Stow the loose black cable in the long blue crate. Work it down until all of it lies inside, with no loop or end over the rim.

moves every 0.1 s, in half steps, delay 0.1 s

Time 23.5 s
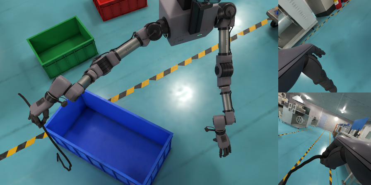C559 R369773383477587456418459461000t516542624i521550626m505544624r489547622l464585610e435791470 L608933399500600500470500595096t515512623i526395624m505394625r484394622l460398603e613841492

R505392525488498511500
R508392528488498511500
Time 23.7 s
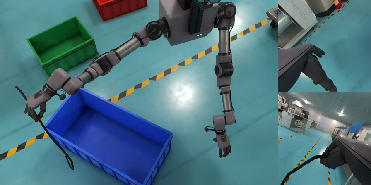C559 R369765385475585453419455462000t516542624i521550626m505544624r489547622l464585610e436788468 L608933399500600500470500595096t515512623i526395624m505394625r484394622l460398603e613841492

R511396527487498512500
R514394530487498515500
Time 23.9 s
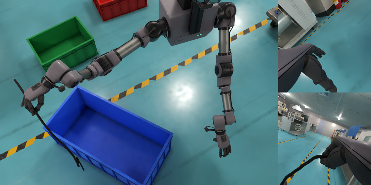C559 R370753388472581449422450463000t516542624i521550626m505544624r489547622l464585610e438785465 L608933399500600500470500595096t515512623i526395624m505394625r484394622l460398603e613841492

R517398530487498515500
R521400531487498515500
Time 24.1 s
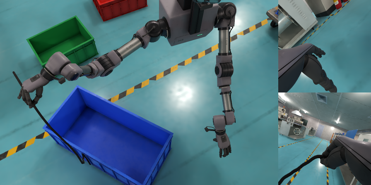C559 R372742391468577445425444465000t516542624i521550626m505544624r489547622l464585610e440782462 L608933399500600500470500595096t515512623i526395624m505394625r484394622l460398603e613841492

R524402531487496515500
R526404528486496514500
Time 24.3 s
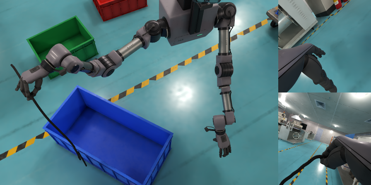C559 R374731394464573441429438467000t516542624i521550626m505544624r489547622l464585610e443778460 L608933399500600500470500595096t515512623i526395624m505394625r484394622l460398603e613841492

R529406527486496514500
R532410527488498514500
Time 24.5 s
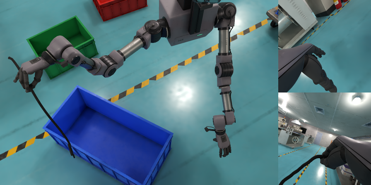C559 R377718397461566436433432470000t516542624i521550626m505544624r489547622l464585610e446774457 L608933399500600500470500595096t515512623i526395624m505394625r484394622l460398603e613841492

R535410527488498514500
R536414525487496512500
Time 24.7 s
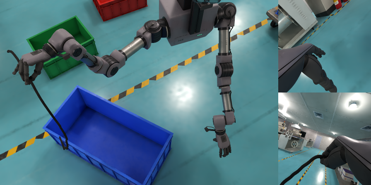C559 R381709400458562433437427472000t516542624i521550626m505544624r489547622l464585610e450769454 L608933399500600500470500595096t515512623i526395624m505394625r484394622l460398603e613841492

R538418524487496512500
R538424524487496512500
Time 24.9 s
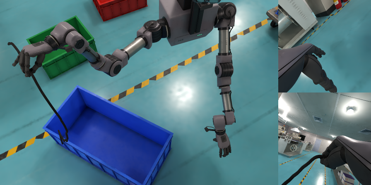C559 R384702402457558430440424474000t516542624i521550626m505544624r489547622l464585610e454764452 L608933399500600500470500595096t515512623i526395624m505394625r484394622l460398603e613841492

R540426524488496511500
R540428524489496509500
